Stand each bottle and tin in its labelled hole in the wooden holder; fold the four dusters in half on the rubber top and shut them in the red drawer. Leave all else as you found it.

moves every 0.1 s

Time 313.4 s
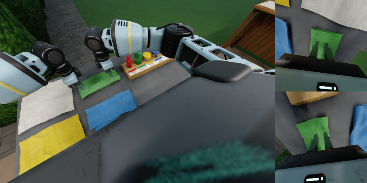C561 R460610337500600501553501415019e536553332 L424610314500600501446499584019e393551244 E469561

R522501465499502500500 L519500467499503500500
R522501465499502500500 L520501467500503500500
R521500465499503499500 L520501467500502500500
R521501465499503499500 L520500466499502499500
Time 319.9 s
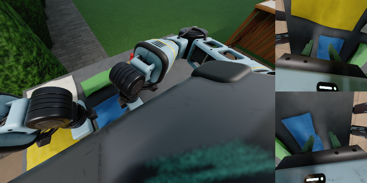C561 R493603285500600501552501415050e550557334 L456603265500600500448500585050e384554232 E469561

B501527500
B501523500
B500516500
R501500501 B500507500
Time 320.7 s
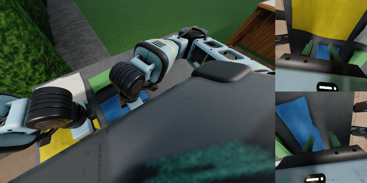C561 R493603285500600501552501415050e551557335 L456603265500600500448500585050e385554233 E469561

B500504500
B500505500
B500506500
B500507500
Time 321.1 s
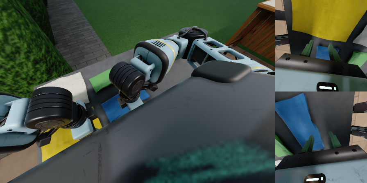C561 R493603285500600501552501415050e551557335 L456603265500600500448500585050e385554233 E469561

B500507500
B500508500
B500508500
B500509500
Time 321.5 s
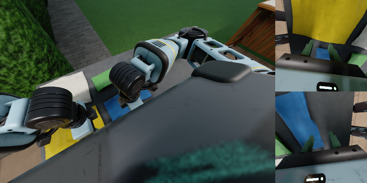C561 R493603285500600501552501415050e551557335 L456603265500600500448500585050e385554233 E469561

B500509500
B500510500
B500510500
B500510500
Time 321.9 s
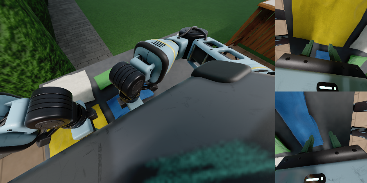C561 R493603285500600501552501415050e551557335 L456603265500600500448500585050e385554233 E469561

B500511500
B500511500
B500510500
B500510500
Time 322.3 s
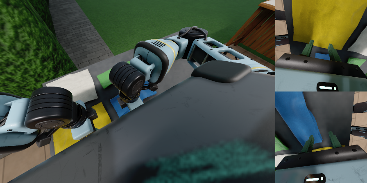C561 R494603285500600501552501415050e552557335 L456603265500600500448500585050e385554233 E469561

B500510500
B500510500
B500510500
B500510500
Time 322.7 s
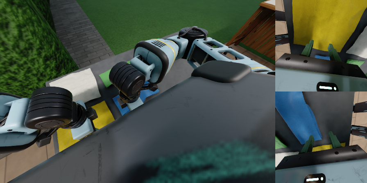C561 R493603285500600501552501415050e551557335 L456603265500600500448500585050e385554233 E469561

B500509500
B500508500
B500508500
B500507500
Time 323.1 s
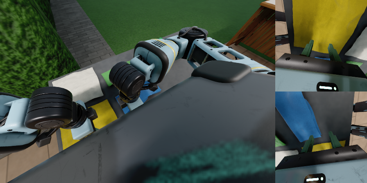C561 R493603285500600501552501415050e551557335 L456603265500600500448500585050e385554233 E469561

B501507500
B501506500
B500505500
B500504500
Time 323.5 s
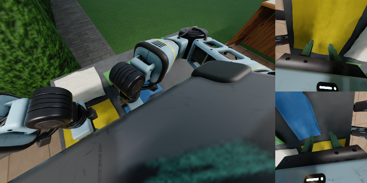C561 R494603285500600501552501414050e552557335 L456603265500600500448500585050e385554233 E469561

B500503500
hold
B500501500
hold
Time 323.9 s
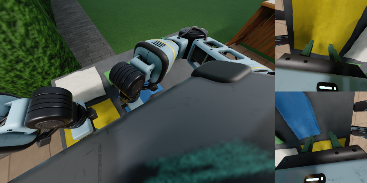C561 R493603285500600501552501415050e551557335 L456603265500600500448500585050e385554233 E469561

hold
hold
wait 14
R494501497 L494501497
R487502493 L487502493
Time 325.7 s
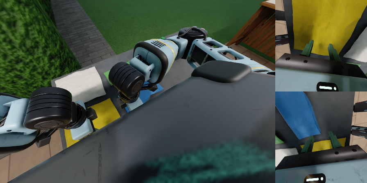C561 R492603285500600501552501414050e550557335 L454603264500600500448500585050e384554232 E469561

R479504489 L479504488
R472505486 L473505485
R468506484 L468506483
R467506483 L467506482
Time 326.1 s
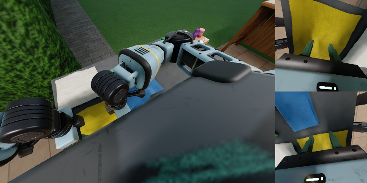C561 R481606279500600501552501414050e537559331 L443606258500600500448500585050e377554218 E469561

R469506484 L470506483
R474505487 L475505486
R482503491499500500500 L481503490
R487502494 L487502494
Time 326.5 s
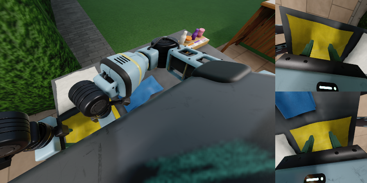C561 R471608274500600501552500414050e525561326 L433608252500600500448500585050e373553202 E469561

R493501497 L494501497
hold
L500500500
hold
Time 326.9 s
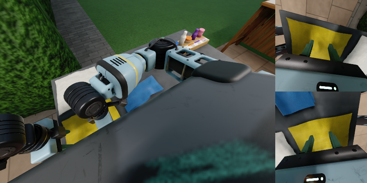C561 R468608272500600500552500415050e523561325 L431608251500600500448500585050e372553200 E469561

R500501500
R500504500 L500504500
R500509500 L500509500500501501500
R500514500500500501500 L499515499
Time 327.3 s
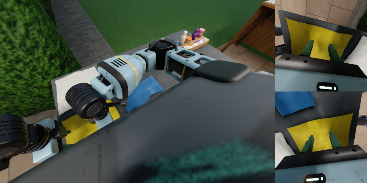C561 R468610272500600500552500415050e524562325 L431610251500600500448500586050e373554200 E469561

R500517500 L499519499e501505499
R500518499 L499519500
R500516500 L500517500500500500500
R500513500e502503500 L500513500
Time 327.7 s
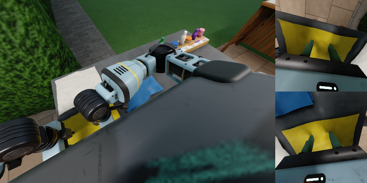C561 R468617272500600500552500415050e525566324 L430618251499600500449500586050e373557199 E469561

R500509500 L500509500
R500504500 L500505500
hold
R500500500
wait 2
R500501500 L500501500
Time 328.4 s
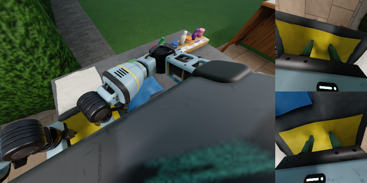C561 R468620272500600500552500415050e525567324 L430621251499600500449500586050e373558199 E469561

R500503500 L500503500
R500503500 L500503500
R500503500 L500503500
R500503500 L500503500
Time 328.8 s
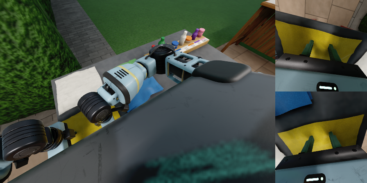C561 R468621272500600500552500415050e525567324 L430622251499600500449500586050e373559199 E469561

R500503500 L500503500
R500504500 L500504500
hold
hold
R500503500500500500490 L500503500500500500490
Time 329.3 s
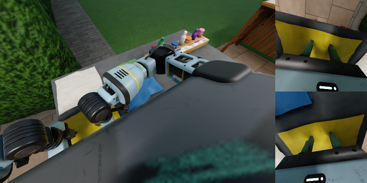C561 R468621272499600500552501415050e525567324 L430622251500600500449500586050e373559199 E469561

hold
R500503500500500500492
L500502500
R500502501500500500490 L500502500500500500490
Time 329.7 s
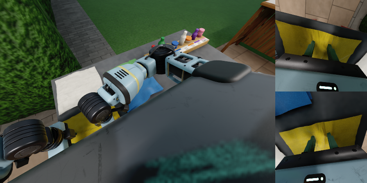C561 R468621272499600500552501415032e525567324 L430622251500600499449500586034e373559199 E469561

R500503501
L499503501500500500497
hold
R500500500 L500500500
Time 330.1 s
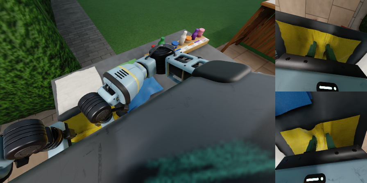C561 R468621272499600500552501415029e525567324 L430622251500600499449501586030e373559199 E469561

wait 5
R500501500 L500501500
R500502500 L500502500
R500503500 L500503500
hold
hold
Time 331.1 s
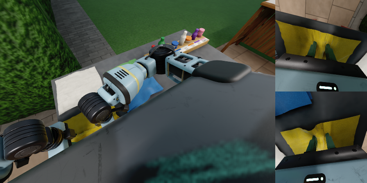C561 R468621272499600501552501415028e525567324 L430622251500600499449500586029e373559199 E469561

R500503500500500500490 L500503500500500500489
hold
L499503501
R499503501500500500497 L499503501
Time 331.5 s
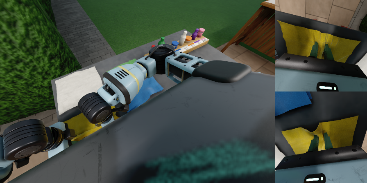C561 R468621272499600501552501415020e525567324 L430622251500600499449500586019e373559199 E469561

R499503501500500500490 L499503501500500500491
R499503501500500500491 L499503501500500500491
R500503500500500500495 L499503500500500500494
R500503500500500500495 L499503500500500500495
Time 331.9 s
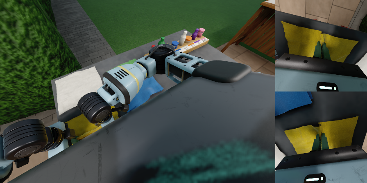C561 R468621272499600501552501415005e525567324 L430622251500600499449501586005e373559199 E469561

L500503500500500500495
hold
hold
hold
hold
R501504499
hold
R501503499
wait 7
R501504499
hold
R501503499
hold
hold
hold
hold
R501504499
hold
R501503499
hold
hold
hold
hold
R501504499
hold
R501503499
hold
hold
hold
hold
R501504499
hold
R501503499
hold
hold
hold
hold
R501504499
hold
R501503499
hold
hold
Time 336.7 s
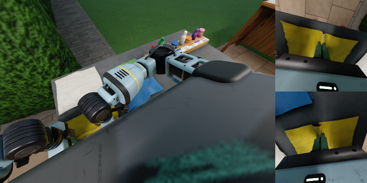C561 R468621272499600501552501414003e525567324 L430622251500600500449500586002e373559199 E469561

R501499499 L500498500
R501494499 L500493499
R500487500 L500487500
R500481500 L500482500
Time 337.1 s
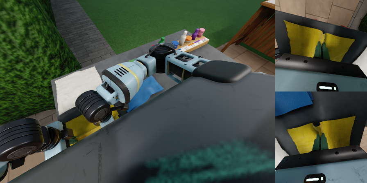C561 R468617272499600501552501415003e525566325 L430618251500600500449500586002e373558199 E469561

R500478500 L500477500
R500476500 L500476500
R500475500 L500475499
R500476500 L500475499
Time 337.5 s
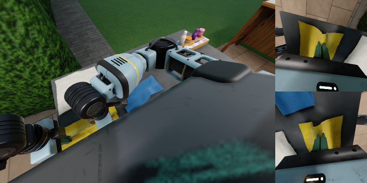C561 R468606272499600500552501415003e524561325 L430607251500600500449500586002e372553200 E469561

R501476499 L500475499
R501476499 L501476499
R501475499e496476503 L501476499
R501476499e497470504 L501476499
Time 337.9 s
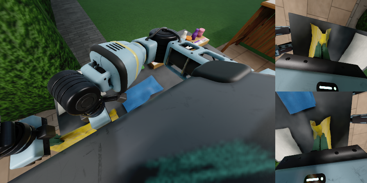C561 R468596272499600500552501415003e522554326 L431597250500600500449500586002e372548201 E469561

R501479499e497476502 L500479499
R500483500 L500483499
R500487500 L500487499e500490501
R500491500 L500491499
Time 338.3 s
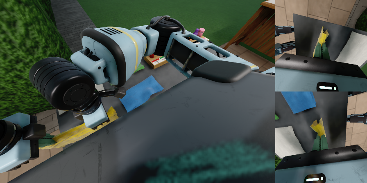C561 R468588271499600500552501415003e521546327 L431588250500600500449500586002e371543201 E469561

R500496500 L500496500
L500499500
hold
hold
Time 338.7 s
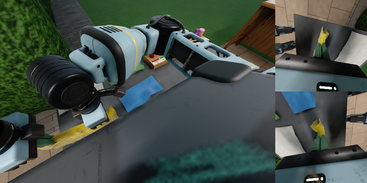C561 R468587271499600500552501415003e521545327 L431588250500600499449501586002e371542201 E469561

hold
hold
L500500500
hold
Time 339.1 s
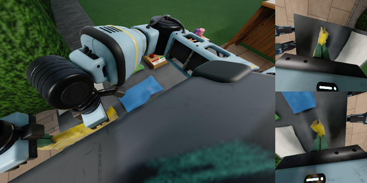C561 R468587271499600500552501415003e521545327 L431588250500600499449501586002e372542201 E469561

hold
hold
hold
hold
